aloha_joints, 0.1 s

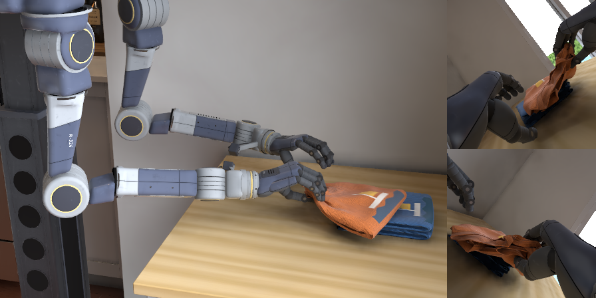R joints -75 0 46 81 62 12 -61, 541 17 81, 73 25 -64, 61 20 77, 6, tips 15 41 122, 21 62 124, 4 62 124, -13 59 122, -28 60 109. L joints -32 -7 46 83 105 -44 -106, 518 175 69, 69 -37 -63, -55 30 -78, 70, tips 15 -4 125, 21 -89 125, 4 -90 125, -13 -89 122, -27 -90 109. Torso joints 610. Base. Camera 700 -1314 707, -25 90 -36, 97 26 -1
[-0.555, -0.117, 0.796, 1.442, 1.838, -0.762, -1.848, 0.73, 0.015, -0.004, 0.125, 0.021, -0.089, 0.125, 0.004, -0.090, 0.125, -0.013, -0.089, 0.122, -0.027, -0.090, 0.109, -1.308, 0.008, 0.800, 1.421, 1.080, 0.207, -1.065, 0.06, 0.015, 0.041, 0.122, 0.021, 0.062, 0.124, 0.004, 0.062, 0.124, -0.013, 0.059, 0.122, -0.028, 0.060, 0.109, 0.610, 0.000, 0.000, 0.000]

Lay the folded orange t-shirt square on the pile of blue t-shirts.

[-0.551, -0.087, 0.819, 1.407, 1.813, -0.813, -1.857, 0.73, 0.015, -0.005, 0.125, 0.021, -0.089, 0.125, 0.004, -0.090, 0.125, -0.013, -0.089, 0.122, -0.028, -0.091, 0.109, -1.305, 0.013, 0.802, 1.418, 1.075, 0.202, -1.063, 0.00, 0.018, 0.062, 0.112, 0.020, 0.049, 0.120, 0.005, 0.056, 0.122, -0.013, 0.058, 0.121, -0.028, 0.061, 0.109, 0.610, 0.000, 0.000, 0.000]
